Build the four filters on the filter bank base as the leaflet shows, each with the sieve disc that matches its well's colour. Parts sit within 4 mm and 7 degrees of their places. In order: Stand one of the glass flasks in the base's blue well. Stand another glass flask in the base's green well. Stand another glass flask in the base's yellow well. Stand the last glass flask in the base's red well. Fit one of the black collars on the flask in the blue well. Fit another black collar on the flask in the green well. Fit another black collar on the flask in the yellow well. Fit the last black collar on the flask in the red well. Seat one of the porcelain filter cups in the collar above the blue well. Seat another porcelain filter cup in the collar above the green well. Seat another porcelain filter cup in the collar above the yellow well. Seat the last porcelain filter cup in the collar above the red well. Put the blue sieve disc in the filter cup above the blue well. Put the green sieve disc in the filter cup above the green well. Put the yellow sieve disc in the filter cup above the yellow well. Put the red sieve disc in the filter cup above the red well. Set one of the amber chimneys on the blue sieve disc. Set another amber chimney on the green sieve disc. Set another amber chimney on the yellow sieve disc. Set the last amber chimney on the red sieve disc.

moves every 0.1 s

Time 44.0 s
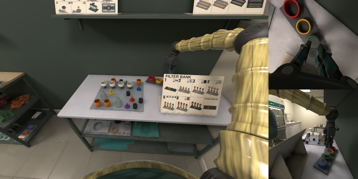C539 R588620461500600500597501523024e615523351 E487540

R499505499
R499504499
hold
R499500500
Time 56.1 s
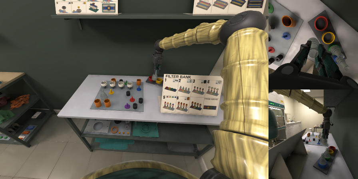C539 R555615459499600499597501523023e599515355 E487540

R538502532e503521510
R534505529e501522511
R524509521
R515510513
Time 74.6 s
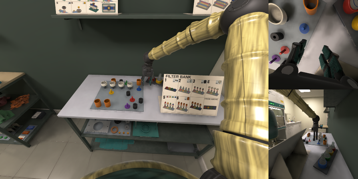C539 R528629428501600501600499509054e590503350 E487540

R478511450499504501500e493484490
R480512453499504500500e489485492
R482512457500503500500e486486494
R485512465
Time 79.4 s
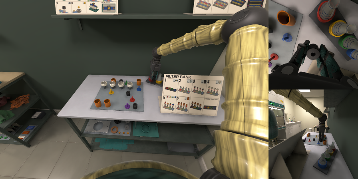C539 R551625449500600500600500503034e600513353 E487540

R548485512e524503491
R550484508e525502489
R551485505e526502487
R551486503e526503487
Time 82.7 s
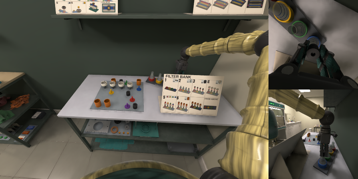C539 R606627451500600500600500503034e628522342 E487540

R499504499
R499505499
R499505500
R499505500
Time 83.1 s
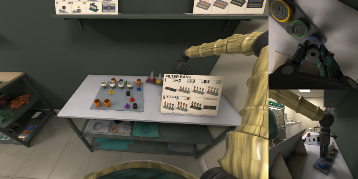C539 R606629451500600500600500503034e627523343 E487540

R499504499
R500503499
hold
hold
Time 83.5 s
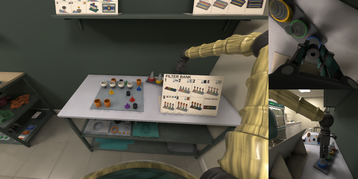C539 R606630451500600500600500503034e627524343 E487540

R500501500500500500520
R500500500
R499493499
R498483499e503495495
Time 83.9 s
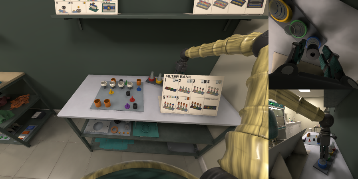C539 R606629451500600500600500503054e627523343 E487540

R496472499
R492469500
R475475501
R459485500
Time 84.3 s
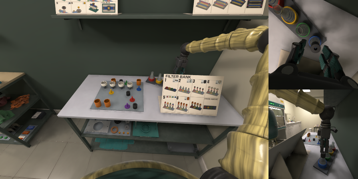C539 R602618451500600500600500503054e625518341 E487540

R448495498e480490508
R445501495e479492510
R445506493e477492510
R445507492e476492510
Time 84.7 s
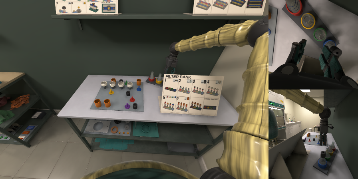C539 R579618450500600500600500503054e616514345 E487540

R445508490e476493509
R447507489e475492508
R447508487e475493508
R446508486e474493508
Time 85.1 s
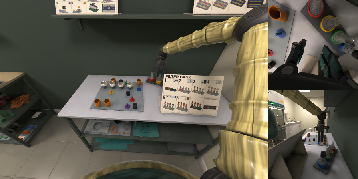C539 R556622445501600500600499503054e605510349 E487540

R446508485e473494508
R447507484
R447507483
R447507483e470495507
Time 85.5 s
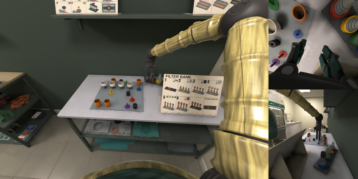C539 R533625438500600500600500503054e591507353 E487540

R448508482e471497507
R448508482e468496506
R449508481e467496505
R449509481e467498505
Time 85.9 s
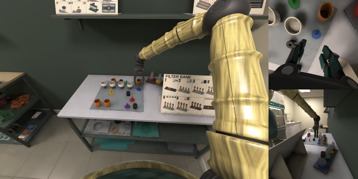C539 R510629430500600500600500503054e577505355 E487540

R453512482e468501505
R459515484e470503506
R468517487e475505506
R476516490e481506505
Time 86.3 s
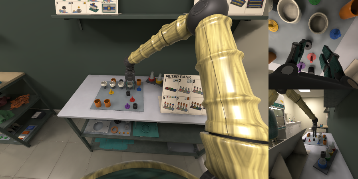C539 R493635423501600500600499503054e564506358 E487540

R485513494
R493508497
R498504498
hold
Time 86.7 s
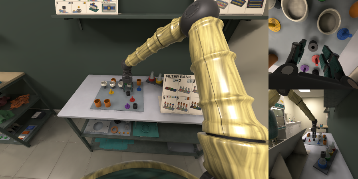C539 R488639422500600500600500503054e560508359 E487540

hold
hold
R500509499
R500518498
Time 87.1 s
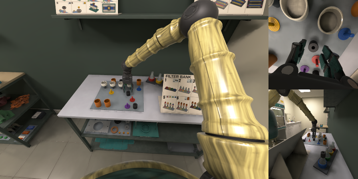C539 R488642421500600500600500503054e559509360 E487540

R500524498
R500522499
R500517499
R500510500
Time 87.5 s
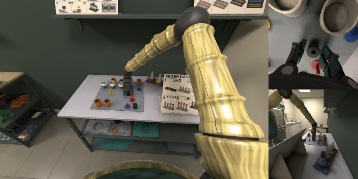C539 R488651421500600500600500503054e556513362 E487540

Re502504502
R500501500
hold
hold
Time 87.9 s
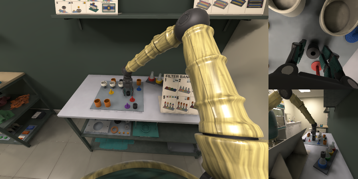C539 R489651421500600500600500503054e557514363 E487540

R499499499500500500473
hold
R500500500
hold
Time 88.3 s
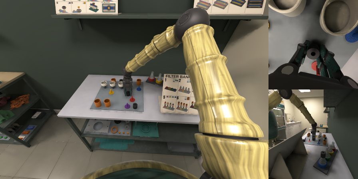C539 R488651421500600500600500503034e557514363 E487540

R500499500
R500493500
R503485501500500500492
R514476505
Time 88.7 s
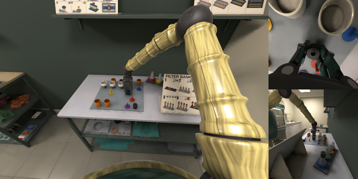C539 R490647421500600500600500503034e558512361 E487540

R527472511
R538474515e535492493
R544478518e538495493
R545482518e536497493
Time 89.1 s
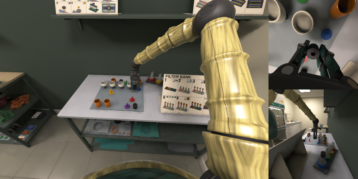C539 R506636428500600500600500503034e571508358 E487540

R545482518e533498493
R546483518e533500493
R547486518
R548487519
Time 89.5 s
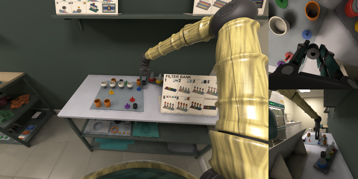C539 R527630436500600500600500503034e586508355 E487540

R546487519e528504493
R546487518e528505493
R547487518e526506494
R547487518e524506494
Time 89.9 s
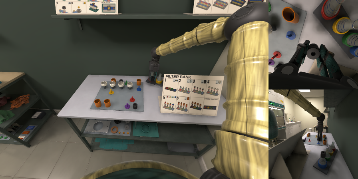C539 R547624444500600500600500503034e598510352 E487540

R546488519e521507495
R546487519e520507495
R547487518e519508496
R547487518e517508496
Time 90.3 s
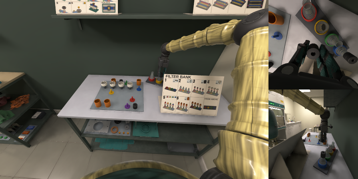C539 R568619453500600500600500503034e608514350 E487540

R546489518e515510498
R542493517
R537499515
R526504510
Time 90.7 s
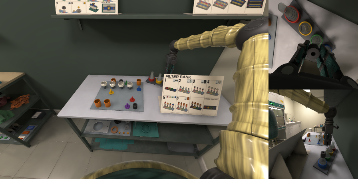C539 R585617460500600499600500503034e613519350 E487540

R515508505
R505508502
R500506501
R499504500
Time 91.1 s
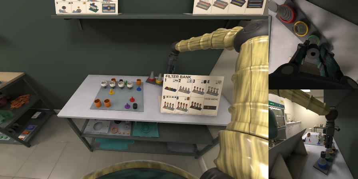C539 R588620461500600500600500503034e614521351 E487540

R499502499
R499501499
hold
hold
hold
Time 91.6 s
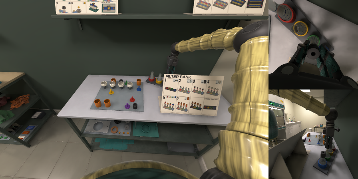C539 R588621461500600500600500503034e614522351 E487540

R499501500
R499503500
R499504501
R500505500
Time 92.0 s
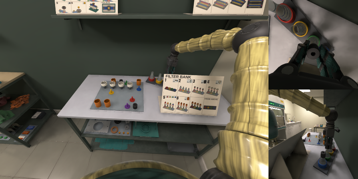C539 R588623461500600500600500503034e613522352 E487540

R500505499
R499505499
R499505500
R499505500
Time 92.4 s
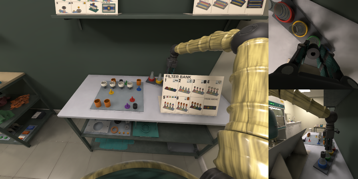C539 R588626461500600500600500503034e613523352 E487540

R500504500
R500504499
R499505499e503505501
R499505499
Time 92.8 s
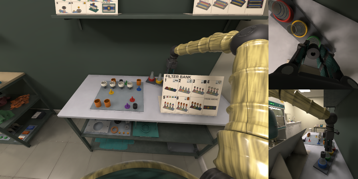C539 R588628461500600500600500503034e614525353 E487540

R500505500
R500505500
R499505499
R499503499
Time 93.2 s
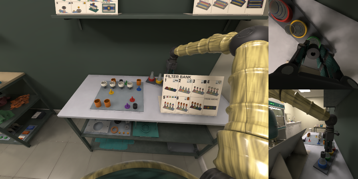C539 R588630461500600500600500503034e614526353 E487540

R499499499
hold
hold
hold
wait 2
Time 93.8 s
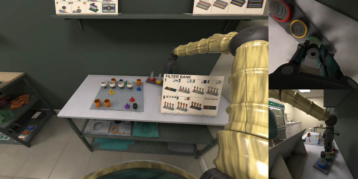C539 R588630461500600500600500503034e614526353 E487540

R499499500500500500520
R499497500
R500490499
R499482499
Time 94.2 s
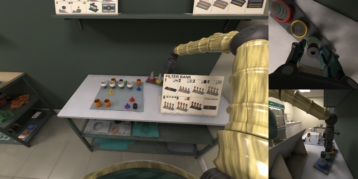C539 R588627461500600500600500503054e614525353 E487540

R495475500
R489471501
R473477500
R458487499e482491504
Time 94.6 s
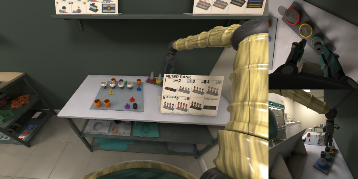C539 R580617461500600500600500503054e610519352 E487540

R449497495e480492506
R446503490e479491505
R448506484e480489503
R450508478e482488501
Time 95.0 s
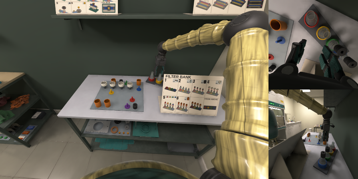C539 R557619456500600500600500503054e601516354 E487540

R453509473e485487498
R454510469e486487497
R458509466e488486496
R460508463e488484494
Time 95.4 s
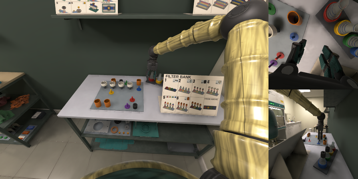C539 R538623442500600500600500503054e595509353 E487540

R463509460e488484493
R465509458e488484493
R468509457e488484493
R470509455e488484493
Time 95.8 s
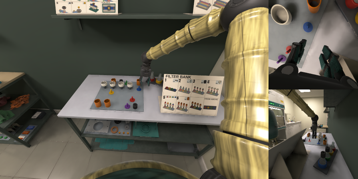C539 R524627424500600500600500503054e589502350 E487540

R472509454e487484492
R473509453e485484492
R474509452e483484491
R476509451e482485492
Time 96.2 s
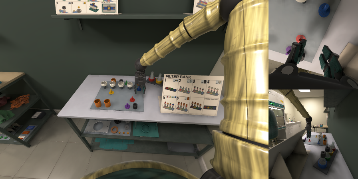C539 R512632403500600500600500503054e581494346 E487540

R479510454e482486493
R482511458e481488494
R486512466e482492496
R490511474e485496499
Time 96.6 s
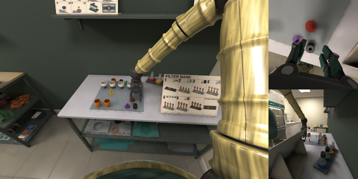C539 R506637387500600500600500503054e572489343 E487540

R494510484e490500501
R497508493e494502503
R499505497e499502502
Re501501501
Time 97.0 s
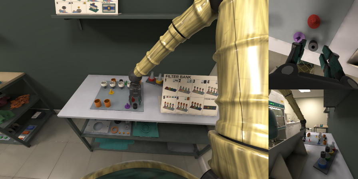C539 R504640383500600500600500503054e569489344 E487540

hold
hold
R500509500
R500518499
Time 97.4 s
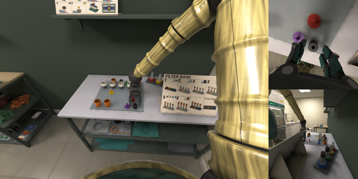C539 R504642384500600500600500503054e568489345 E487540

R500523499
R500523499
R500517499e491509508
R500510500e496506505
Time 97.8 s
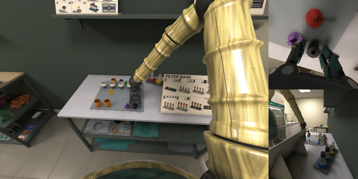C539 R504650383500600500600500503054e563494349 E487540

R500504500e498502502
Re499500501
hold
hold
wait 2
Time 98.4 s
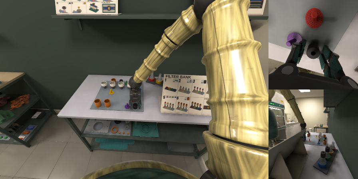C539 R504651383500600500600500503054e563494349 E487540

R500500500500500500473
hold
hold
hold
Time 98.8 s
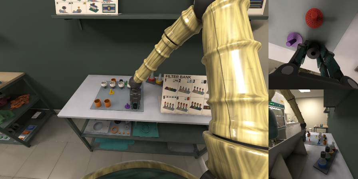C539 R504651383500600500600500503034e563494349 E487540

hold
hold
R499496500500500500492
R499488500
R502478507
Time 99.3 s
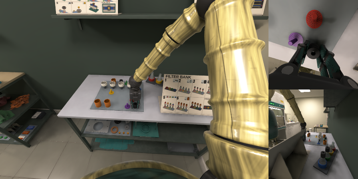C539 R504648384500600500600500503034e564493348 E487540

R507469520e528494491
R513468532e534500495
R517473540e532505498
R520479543e528509502
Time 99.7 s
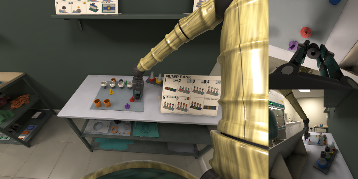C539 R510635398500600499600500503034e576492346 E487540

R523485544e524512504
R526487545e522513505
R529489544e520513505
R530489543e518513505
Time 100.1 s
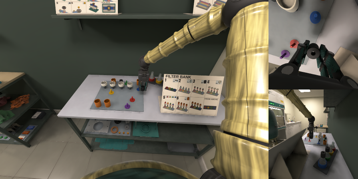C539 R522630417500600499600500503034e587499348 E487540

R530489541e517513504
R531488541e515513504
R532488541e513514505
R533488540e512514505
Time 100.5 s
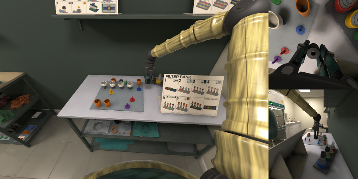C539 R536625435500600499600500503034e594505350 E487540

R533488539e511515506
R534488538e509515506
R534488538e506515507
R534488538e505516508
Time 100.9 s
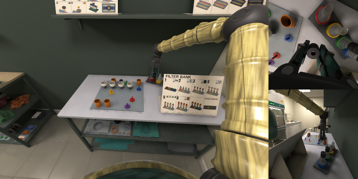C539 R551619452500600499600501503034e598512353 E487540

R535488538e504518509
R535491536
R532495533
R525501526
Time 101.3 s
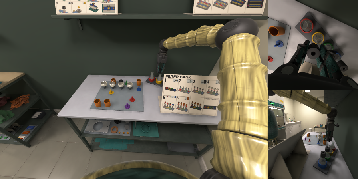C539 R565616467499600499600501503034e599520357 E487540

R516506517
R508508509
R502507502
R500505500
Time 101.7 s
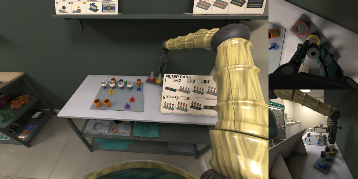C539 R569620471500600500600500503034e598525360 E487540

R499504499
hold
R499501499
hold
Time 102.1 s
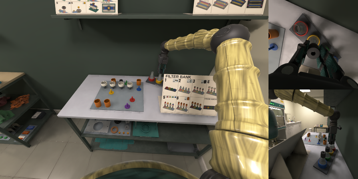C539 R569621471500600500600500503034e598525360 E487540

R499500500
hold
hold
hold
R500500499
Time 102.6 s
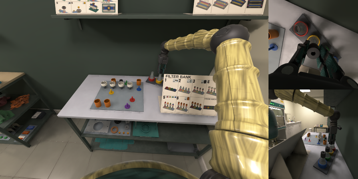C539 R569621471500600500600500503034e598526360 E487540

R500503499
R500505500
R499505500
R499505499
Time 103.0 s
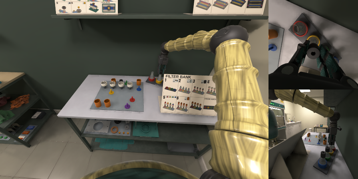C539 R569623471500600500600500503034e598526361 E487540

R499505499
R500504499
R500504500
R499505500
